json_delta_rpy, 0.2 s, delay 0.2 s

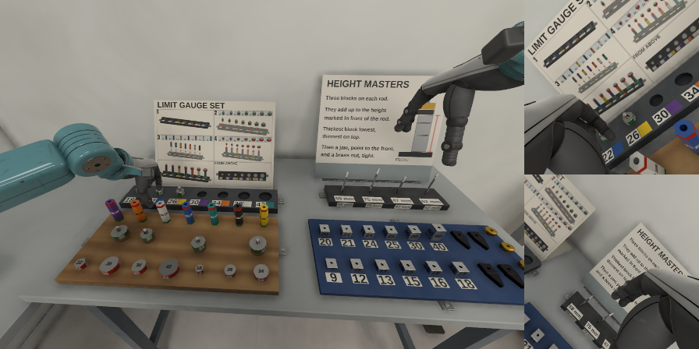R 480 -291 303, 0 0 -100, 100 0 0, 96, tips 15 -12 123, 21 106 124, 4 106 125. L 600 261 96, 1 0 -100, -100 -1 -1, 31, tips 16 -15 124, 15 -79 125, 7 -43 74. Base. Camera 174 -4 464, 81 -4 -59, -5 -100 0

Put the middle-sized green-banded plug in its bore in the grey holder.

{"left": {"position": {"x": -18.2, "y": 4.0, "z": -17.8}, "rotation": {"roll": 0.0, "pitch": 0.3, "yaw": 1.1}}}
